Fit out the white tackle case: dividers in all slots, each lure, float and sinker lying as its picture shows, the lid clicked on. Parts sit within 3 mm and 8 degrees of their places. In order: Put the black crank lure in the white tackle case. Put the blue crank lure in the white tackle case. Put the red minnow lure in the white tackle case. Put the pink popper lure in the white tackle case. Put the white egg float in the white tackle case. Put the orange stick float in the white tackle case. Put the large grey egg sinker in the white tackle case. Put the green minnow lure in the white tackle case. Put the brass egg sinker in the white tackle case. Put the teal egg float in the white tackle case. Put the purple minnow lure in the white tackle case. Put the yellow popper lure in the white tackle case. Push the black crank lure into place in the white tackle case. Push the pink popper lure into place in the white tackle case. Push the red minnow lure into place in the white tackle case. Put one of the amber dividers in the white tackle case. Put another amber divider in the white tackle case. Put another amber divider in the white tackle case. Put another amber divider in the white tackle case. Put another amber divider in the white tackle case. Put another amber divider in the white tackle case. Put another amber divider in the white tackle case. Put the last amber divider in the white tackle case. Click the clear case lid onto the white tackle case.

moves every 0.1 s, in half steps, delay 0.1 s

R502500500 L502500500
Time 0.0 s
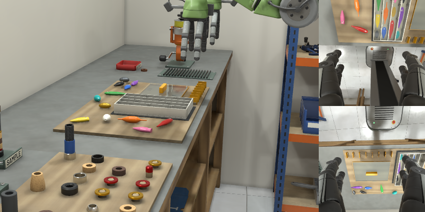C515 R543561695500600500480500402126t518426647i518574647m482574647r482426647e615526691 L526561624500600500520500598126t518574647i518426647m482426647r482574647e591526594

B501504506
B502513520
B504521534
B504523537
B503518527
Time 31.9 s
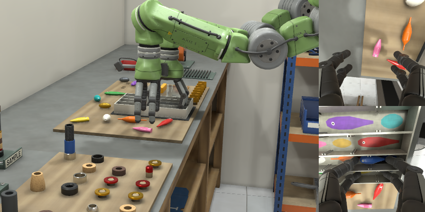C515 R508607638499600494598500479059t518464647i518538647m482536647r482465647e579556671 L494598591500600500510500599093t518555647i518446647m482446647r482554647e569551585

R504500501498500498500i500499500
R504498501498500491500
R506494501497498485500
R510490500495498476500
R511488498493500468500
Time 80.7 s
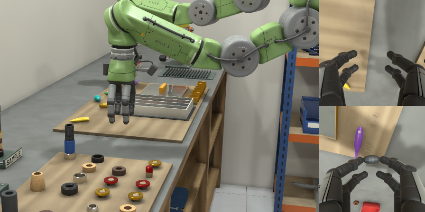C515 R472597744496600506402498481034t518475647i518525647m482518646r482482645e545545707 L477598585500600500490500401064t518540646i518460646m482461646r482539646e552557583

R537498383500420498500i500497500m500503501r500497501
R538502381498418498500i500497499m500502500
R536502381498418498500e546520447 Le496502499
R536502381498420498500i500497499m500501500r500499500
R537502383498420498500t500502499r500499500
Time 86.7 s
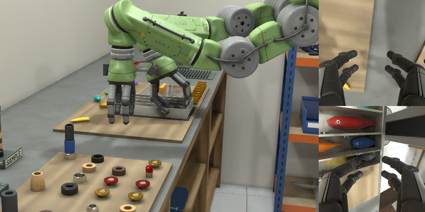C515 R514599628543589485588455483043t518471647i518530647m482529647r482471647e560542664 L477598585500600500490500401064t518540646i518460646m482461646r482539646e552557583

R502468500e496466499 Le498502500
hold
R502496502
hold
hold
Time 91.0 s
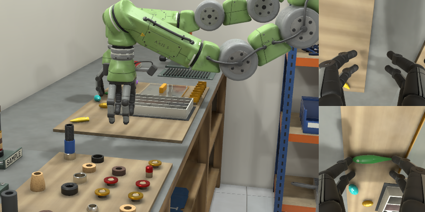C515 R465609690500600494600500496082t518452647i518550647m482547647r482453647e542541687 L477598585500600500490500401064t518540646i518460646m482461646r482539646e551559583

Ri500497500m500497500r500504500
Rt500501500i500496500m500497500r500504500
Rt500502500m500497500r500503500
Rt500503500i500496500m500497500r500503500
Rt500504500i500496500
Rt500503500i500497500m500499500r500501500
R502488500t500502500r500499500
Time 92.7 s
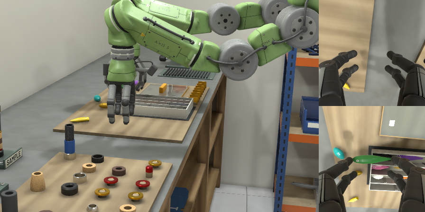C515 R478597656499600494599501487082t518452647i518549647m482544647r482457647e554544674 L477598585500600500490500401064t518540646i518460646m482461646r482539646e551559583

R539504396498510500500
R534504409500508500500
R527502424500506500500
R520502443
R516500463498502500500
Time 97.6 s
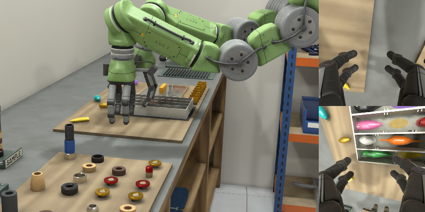C515 R480596635475597499595525480089t518448647i518553647m482552647r482448647e566552665 L477598585500600500490500401064t518540646i518460646m482461646r482539646e551559583

hold
hold
hold
R494500507498514500500t500508500i500494500m500495500r500505500
R485500513499528496500t500514500i500489500m500490500r500511500
R473500521497544493500i500488500m500489500r500511500
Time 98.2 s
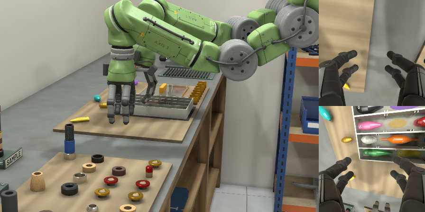C515 R479595636476597500593524473081t518452647i518550647m482549647r482450647e563551664 L477598585500600500490500401064t518540646i518460646m482461646r482539646e551559583

R463502529496560491500i500488500m500489500r500512500
R456504535492576488500i500488500m500488500r500512500
R449504538490586490500t500504500i500488500m500488500r500512500
R446504542488590491500t500509500i500488500m500488500r500512500
R448504542487588493500t500512500i500489500m500488500r500511500
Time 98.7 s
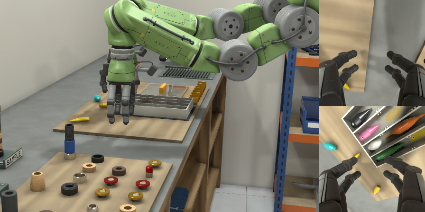C515 R465597645490599506551510415048t518466647i518529647m482530647r482471647e546543664 L477598584500600500490500401064t518540646i518460646m482461646r482539646e551559583

R455504539486580497500t500512500i500495500m500494500r500506500
R462502533488568499500t500506500i500496500m500496500r500504500
R472500525492550500500i500499500
R482498517494534501500t500502499i500495499m500495499r500505499
R494500509496518501500t500502500i500499500m500499500r500501500
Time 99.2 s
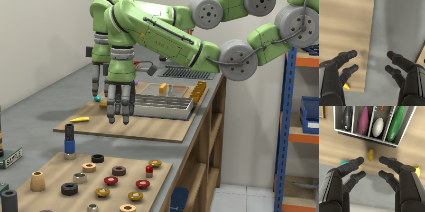C515 R456598653495600501500501400031t518476647i518523647m482522647r482478647e535536667 L477598585500600500490500401064t518540646i518460646m482461646r482539646e551559583

Rt500503499i500497499m500496499r500504499
Rt500501500i500501500m500501500r500499500
hold
R502500500
R502516500
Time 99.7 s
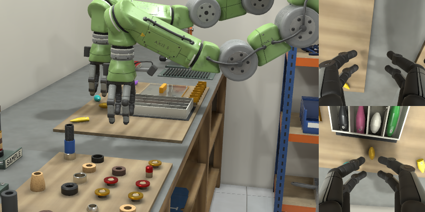C515 R455599653494600500495500400027t518478646i518521646m482521646r482479646e535536668 L477598585500600500490500401064t518540646i518460646m482461646r482539646e551559583

R502532500
R504536501500500502500
R504532501
R504526501
R502518500
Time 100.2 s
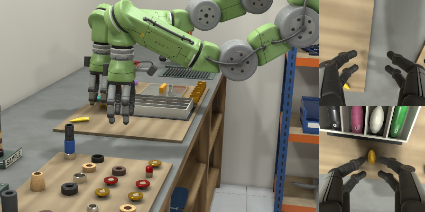C515 R455607653494600500495500400027t518478646i518522646m482521646r482479646e535539668 L477598585500600500490500401064t518540646i518460646m482461646r482539646e551559583

R502508500
hold
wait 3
R503498503
hold
hold
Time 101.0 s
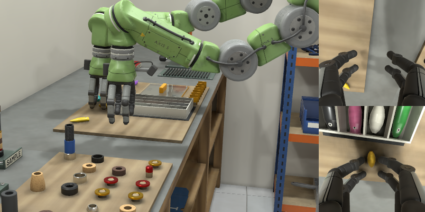C515 R455609653494600500495500400027t518478646i518522646m482521646r482479646e535539668 L477598585500600500490500401064t518540646i518460646m482461646r482539646e551559583

R504498501
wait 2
Rt500502500i500498500m500497500r500502500
Rt500504500i500496500m500495500r500505500
Rt500504500
Rt500504500i500496500m500495500r500505500
Rt500504500i500496500r500504500
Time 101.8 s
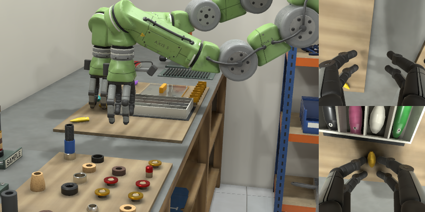C515 R455609653494600500495500400020t518482646i518518646m482517647r482483646e535539668 L477598585500600500490500401064t518540646i518460646m482461646r482539646e551559583

Rt500504500i500496500
Rt500502499i500497499m500496499r500504499
Rt500505498i500492497m500492497r500508497
R504496501500498500500
R502490500500490500500t500505498m500494498r500505498
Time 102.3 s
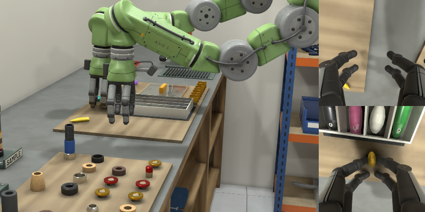C515 R455609653494600500496500400014t518485646i518515646m482508644r482492644e535539668 L477598585500600500490500401064t518540646i518460646m482461646r482539646e551559583

R498486500500478500500
R495488497500462500500i500492498
R493496496500450500500
R497504497500458500500
R498508500500474500500
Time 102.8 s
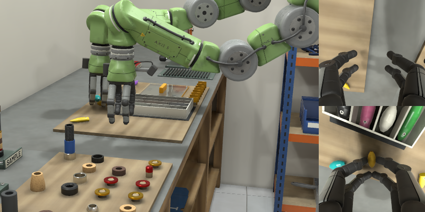C515 R453607652494600498526500403013t518485646i518515646m482507644r482493644e532535667 L477598585500600500490500401064t518540646i518460646m482461646r482539646e551559583

R500506500500488502500
R504500501
hold
hold
Rt500504499i500494498
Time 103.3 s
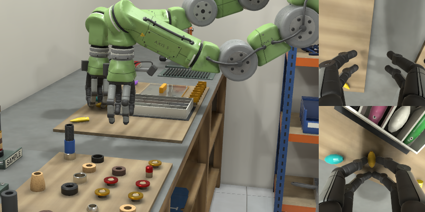C515 R453608652494600498534500406013t518485646i518515646m482507644r482493644e532535667 L477598585500600500490500401064t518540646i518460646m482461646r482539646e551559583

Rt500501500i500498500m500499500r500501500
Rt500499500i500501500m500501500r500499500
Ri500501500m500502500r500498500
Rt500498500i500502500m500502500r500498500
R504500501t500498500i500502500m500503500r500497500
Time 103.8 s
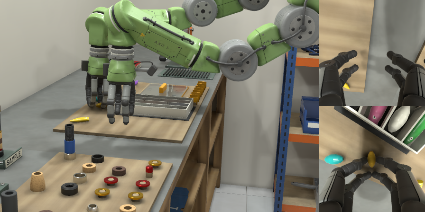C515 R453609652494600498534500406017t518484646i518516647m482508644r482491644e532535667 L477598585500600500490500401064t518540646i518460646m482461646r482539646e551559583

Rt500495500i500505500m500508501r500492501
Rt500496500m500510502r500491502
Ri500505500m500509502r500492502
Rm500506501r500494501
R503496503i500503500m500504501
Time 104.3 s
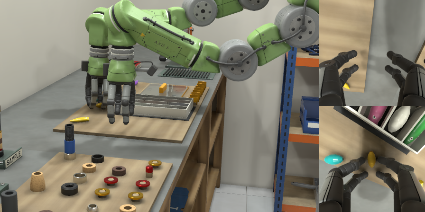C515 R453609652494600498534500406027t518479646i518521646m482519646r482481646e532535667 L477598585500600500490500401064t518540646i518460646m482461646r482539646e551559583

R504488501
R504478501i500500501
R504466501i500499500
R502456500
R504460501
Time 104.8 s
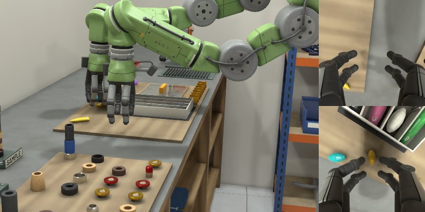C515 R453602652494600498534500406028t518479646i518522647m482521647r482479646e533535667 L477598585500600500490500401064t518540646i518460646m482461646r482539646e551559583

R504468501
R502482502
hold
hold
R504498501
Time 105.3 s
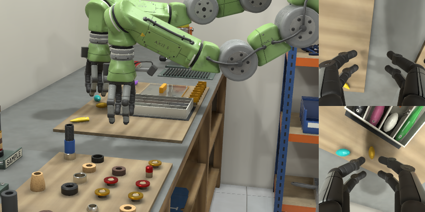C515 R453598652494600498534500406027t518479646i518522647m482521647r482479646e533534668 L477598585500600500490500401064t518540646i518460646m482461646r482539646e551559583

hold
R504498501500502500500t500497500i500502500m500503500r500497500
R503498503500510500500t500491500i500508500m500509500r500491500
R505498503500522500500t500491500i500509500m500510500r500490501
R505498505500538500500
R507498508500552500500
